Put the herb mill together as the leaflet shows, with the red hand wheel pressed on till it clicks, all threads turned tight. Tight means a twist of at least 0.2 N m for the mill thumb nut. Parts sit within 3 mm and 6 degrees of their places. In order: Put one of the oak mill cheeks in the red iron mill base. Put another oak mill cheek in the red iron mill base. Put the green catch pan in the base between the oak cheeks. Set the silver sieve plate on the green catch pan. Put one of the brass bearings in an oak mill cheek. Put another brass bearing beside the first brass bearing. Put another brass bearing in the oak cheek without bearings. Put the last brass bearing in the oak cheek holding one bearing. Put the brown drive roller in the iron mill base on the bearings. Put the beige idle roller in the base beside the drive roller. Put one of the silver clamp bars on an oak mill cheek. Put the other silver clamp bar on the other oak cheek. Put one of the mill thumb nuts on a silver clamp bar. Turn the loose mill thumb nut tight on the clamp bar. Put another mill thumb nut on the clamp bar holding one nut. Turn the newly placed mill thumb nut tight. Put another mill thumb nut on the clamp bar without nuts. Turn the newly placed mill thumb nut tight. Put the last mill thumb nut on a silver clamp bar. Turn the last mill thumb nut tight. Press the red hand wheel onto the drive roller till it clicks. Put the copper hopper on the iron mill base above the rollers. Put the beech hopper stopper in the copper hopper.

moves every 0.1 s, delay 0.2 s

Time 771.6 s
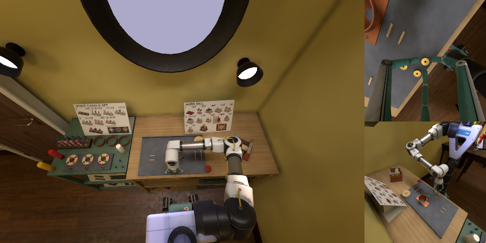C557 R483783324500600500508500400040t500474699i523513699m477513700e570693333

hold
hold
R499500499
R499500500
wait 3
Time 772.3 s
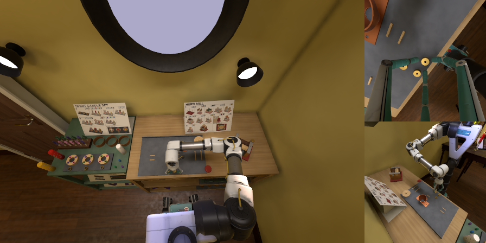C557 R483783324500600500508500400040t500474699i523513699m477513700e570693333

R499506498
R499512498
R499516498
R499514499
R499509499
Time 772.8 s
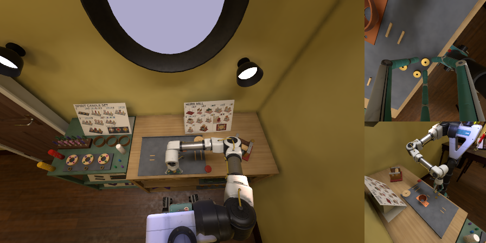C557 R483785324500600500508500400040t500474699i523513699m477513700e569694333

hold
hold
hold
R499500499
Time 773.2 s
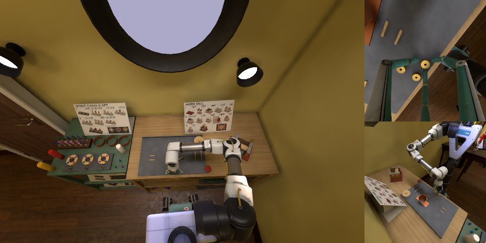C557 R483788324500600500508500400040t500474699i523513699m477513700e569696332

hold
Rt500503500i498498500m503499500
Rt500505500i496497500m505498500
Rt500505500
Rt500505500i496498500m504497500
Rt500505500i496498500m504497500
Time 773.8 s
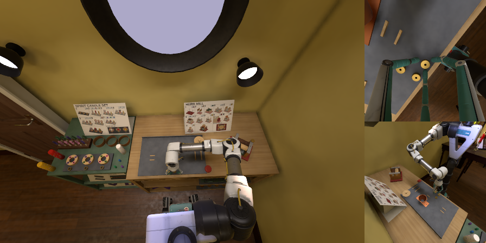C557 R483789324500600500508500400035t500476699i521512699m480512700e569696332

Rt500505500i496498500m504497500
Rt500501500i496498500m505498500
Rt500504498i495497498m505497498
Rt500512496i485491494m515491494
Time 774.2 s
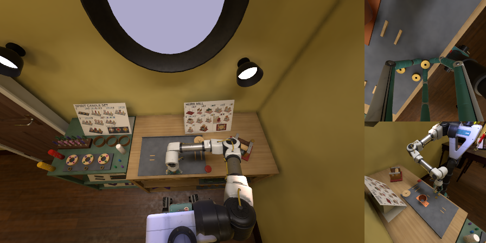C557 R483789324500600500508500400025t500481700i517510700m484509700e569696332

Rt500520493i476486490m524486489
Rt500520493i475485489m526485488
hold
hold
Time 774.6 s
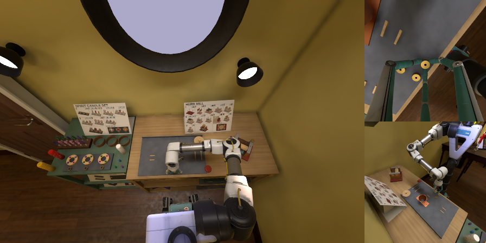C557 R483789324500600500508500400021t500483699i515509699m485508699e569696332

R500490499
R502481499
R512471502500497500500
R525468504500492500500
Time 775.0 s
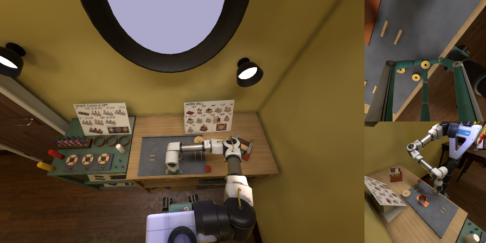C557 R483788324500600500508500400021t500484698i515509699m486508699e569696332

R544471509500483500500
R560476511499473500500
R572481514500465500500e570462482
R577483515500460500500e573460475
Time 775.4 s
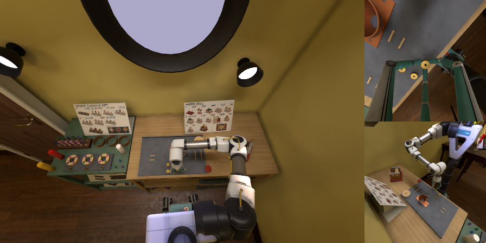C557 R492779326500600500518500402021t500484698i515509699m486508699e577690332

R578483516500457499500e572459470
R579483515500456499500e570462462
R579483515500455499500e566465456
R578483515499455499500e563468451
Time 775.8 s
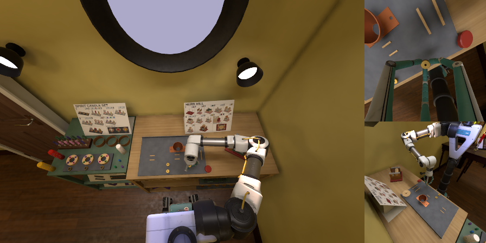C557 R512775330500600501551501414020t500484698i515509699m486508699e598679326

R579484515499455499500e558470447
R578483515500455499500e554472443
R579483515500455499500i476484489m526487489e548476441
R579483515500454499500e543479440
